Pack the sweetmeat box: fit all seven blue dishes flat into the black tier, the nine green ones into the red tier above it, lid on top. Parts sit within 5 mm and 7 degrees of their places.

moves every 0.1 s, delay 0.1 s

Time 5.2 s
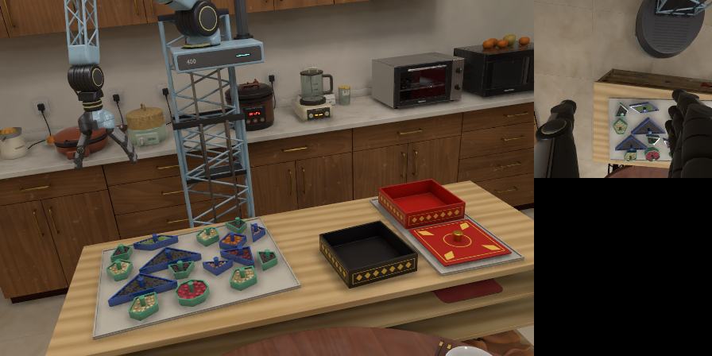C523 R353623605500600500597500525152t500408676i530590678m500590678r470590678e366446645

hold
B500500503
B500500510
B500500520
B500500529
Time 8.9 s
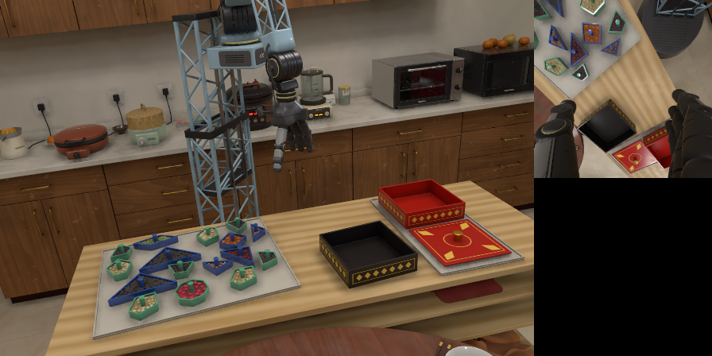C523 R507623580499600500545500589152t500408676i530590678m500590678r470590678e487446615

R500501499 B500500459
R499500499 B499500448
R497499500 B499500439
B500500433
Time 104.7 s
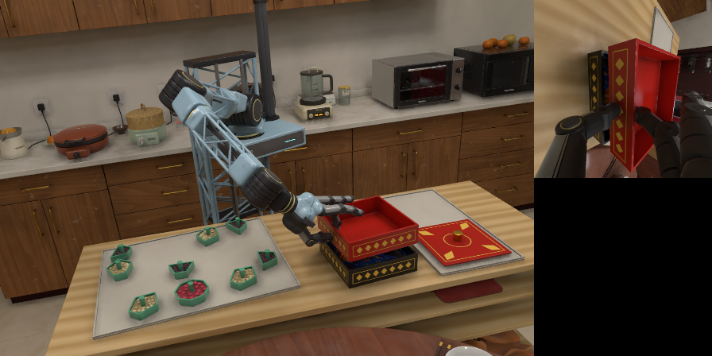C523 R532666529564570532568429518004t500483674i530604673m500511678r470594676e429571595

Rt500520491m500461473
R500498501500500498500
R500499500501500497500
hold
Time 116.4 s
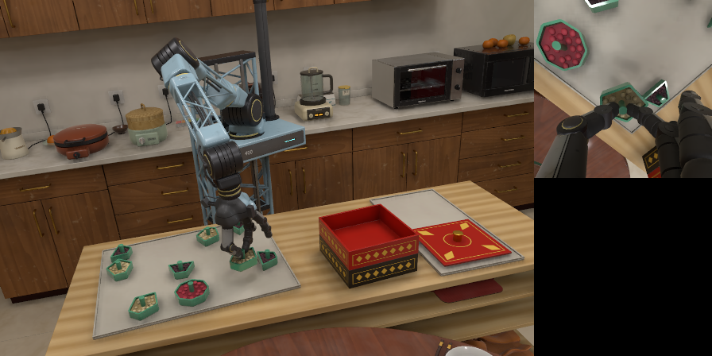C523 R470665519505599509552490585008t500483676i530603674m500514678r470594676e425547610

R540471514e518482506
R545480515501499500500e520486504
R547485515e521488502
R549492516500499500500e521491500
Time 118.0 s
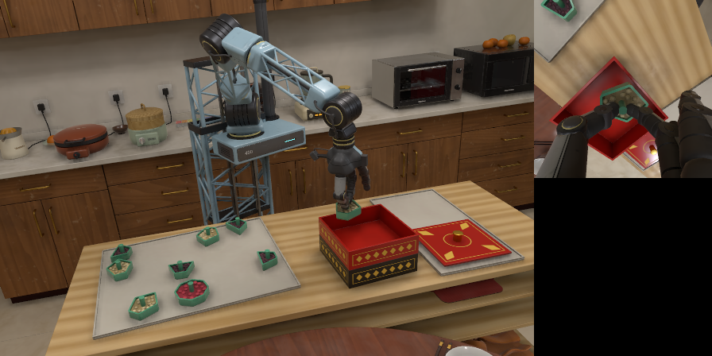C523 R550649548504599509548490587008t500483676i530603674m500514678r470594676e465535610

R542502514
R532505511500499500500
R521507507
R510504504
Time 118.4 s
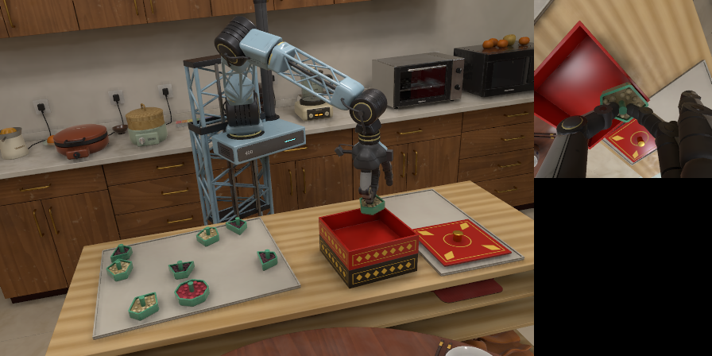C523 R567651554504599509547490587008t500483676i530603674m500514678r470594676e476537609

R503501502500500499500
R499499500
hold
R500500500
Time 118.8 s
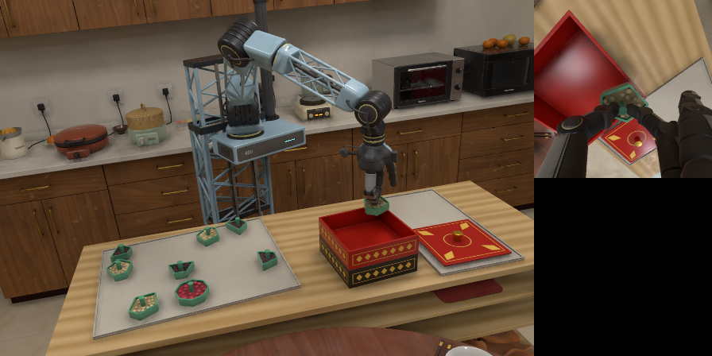C523 R570652556505599509547489587008t500483676i530603674m500514678r470594676e478538609

R499505499
R497511498500500501500
R498517498
R499519500
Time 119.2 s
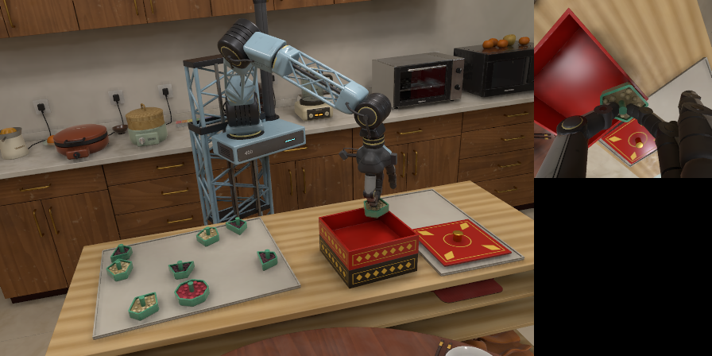C523 R569655555505599509547490587008t500483676i530603674m500514678r470594676e478539608

R499517500
R500514500
R500512500
R500511501
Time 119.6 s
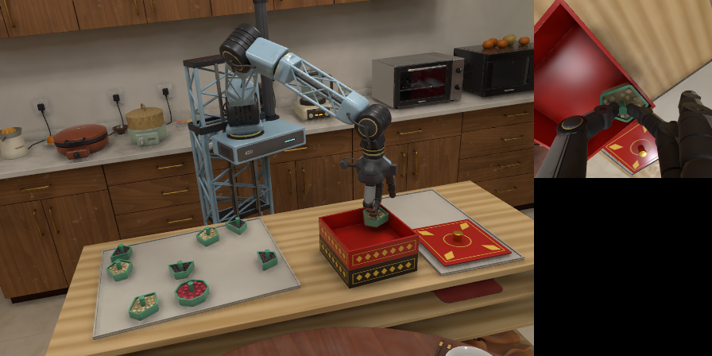C523 R569662555504599510547490588008t500483676i530603674m500514678r470594676e479543606

R500511500
R500511500
R500507500
hold
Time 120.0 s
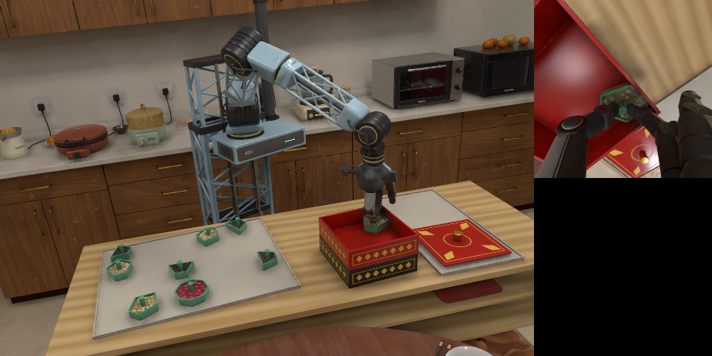C523 R569667555504599510547490587008t500483676i530603674m500514678r470594676e480545604

hold
R500499500t500506497i500504498m500490496
R500498500t500502499i500502499m500497499
R500497500t500499500i500499500m500501500
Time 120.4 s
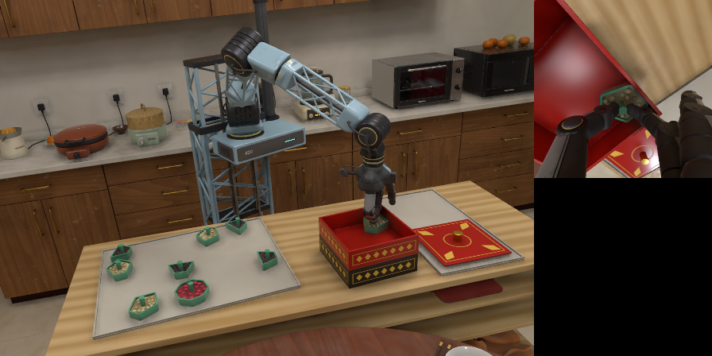C523 R569668555504599509547490587009t500482676i530604673m500514678r470594676e480545604

R500494500i500498501
R500485500t500499500
R497477501t500499500m500501500e494491506
R483476505500499501500t500497500i500505497m500503500r500509496e484486509
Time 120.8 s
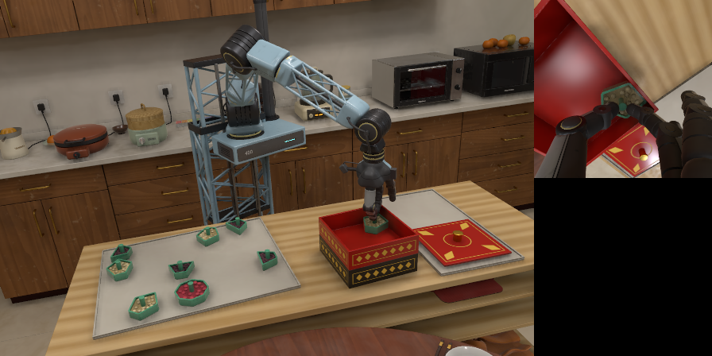C523 R569663555504599509547490588011t500481676i530603673m500516678r470594676e480543605

R466481508501498501500t500496500i500514491m500505500r500519490e475481513
R453487511501497501500r500520489e469478516
R447494513501497502500i500511492r500516489e466480516
R445498513501496502500i500510492r500511491
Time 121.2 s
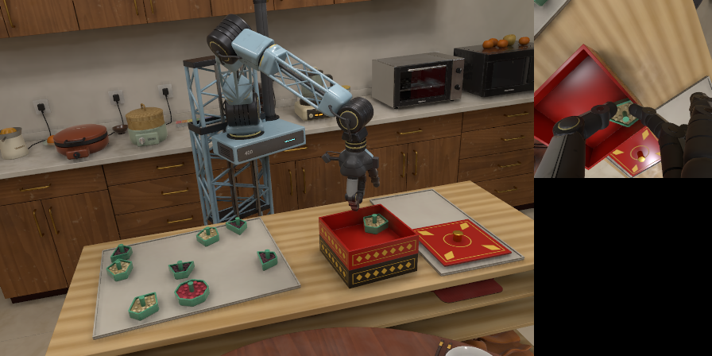C523 R553656558502600510545490589019t500478676i530614666m500520678r470614666e470535610

R445498513501496502500i500509493r500505496
R445499513501496502500
R446500514501496502500i500503497
R446500513501497502500r500505496
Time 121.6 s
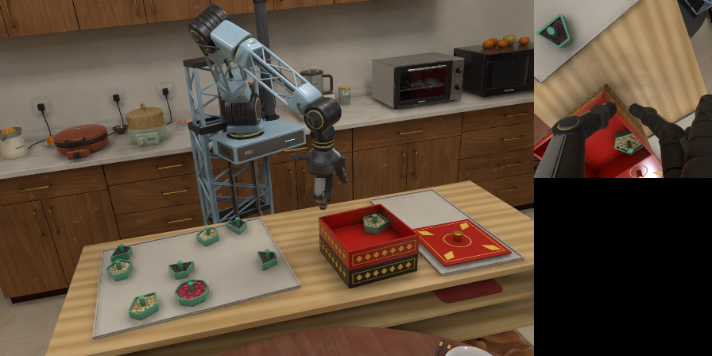C523 R529655563499600510539491592020t500477676i530622659m500521678r470619662e455527618

R446500513501497503500i500503497r500505496
R445500514501496503500i500504496
R445500513501496502500
R445500513501497502500
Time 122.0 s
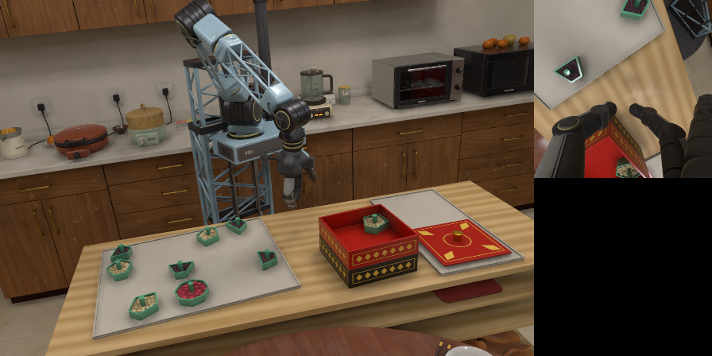C523 R505656568496599510534492594020t500477676i530622660m500521678r470624658e443521627

R446500513501497502500e476491522
R446500513500496503500e477492523
R445500513500496503500e480492524
R446501513501496502500
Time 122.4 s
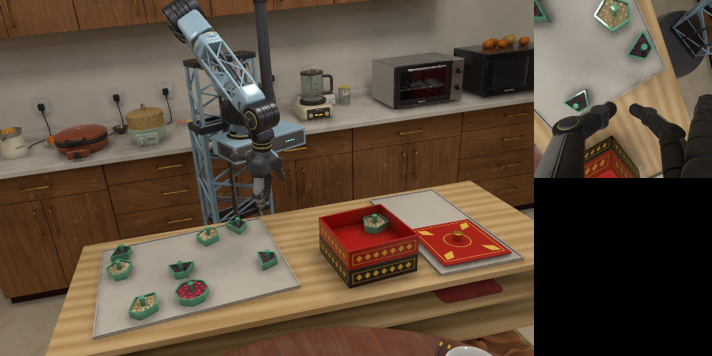C523 R481656573493599510529493595020t500477676i530622660m500521678r470625657e432516637

R446502513501497502500
R446505513500497502500
R447507514500497503500
R448513513500496503500
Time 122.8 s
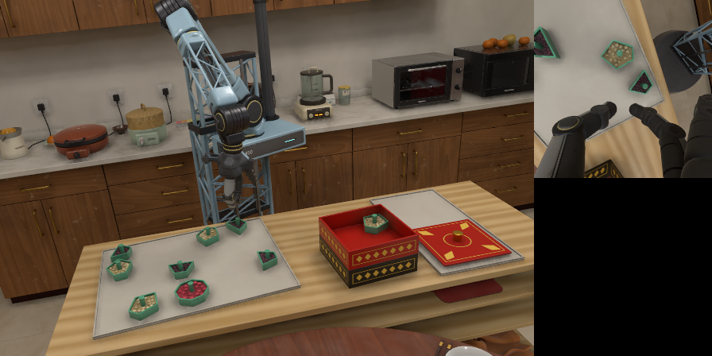C523 R458657578490599510525493597020t500477676i530622660m500521678r470625657e424513647

R451520512500496502500
R459529510500497502500
R469534508
R482532504
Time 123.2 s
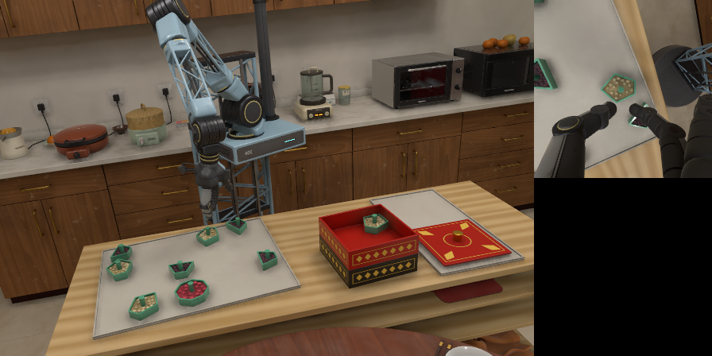C523 R438667582487599509520493598020t500477676i530622660m500521678r470625657e416515651

R492526502500500501500e490513485
R498514501
hold
R501500500
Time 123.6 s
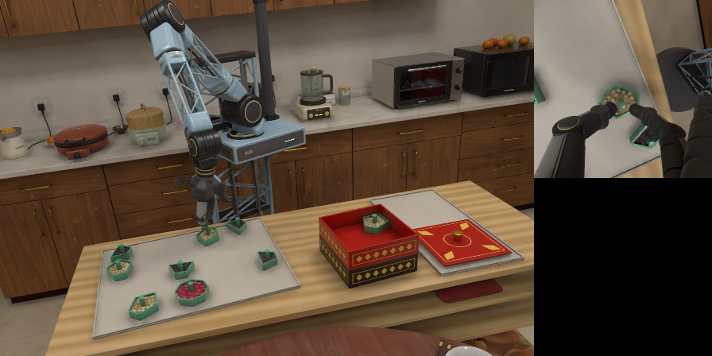C523 R434676583487599509520493598020t500477676i530622660m500521678r470625657e412520645

hold
hold
hold
R500506500
